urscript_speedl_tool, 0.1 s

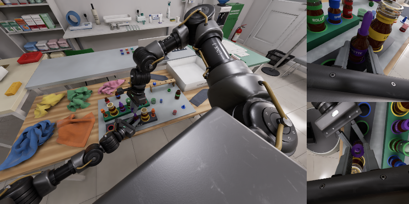R -115 482 336, -27 94 -21, -62 0 78, 24. L -113 583 330, 50 31 81, 85 0 -52, 31. Base. Head -36 51. Camera 636, 0 78 63, 100 0 0

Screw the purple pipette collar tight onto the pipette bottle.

speedl(in_tool([-0.003, -0.005, 0.004, 0.00, -0.01, -0.04]), a=5) # right
rq_move(223) # right
speedl(in_tool([0.000, 0.000, 0.000, 0.00, 0.00, 0.00]), a=5) # left
rq_move(206) # left
set_base([0.000, 0.000, 0.00])
set_head([0.00, 0.00])
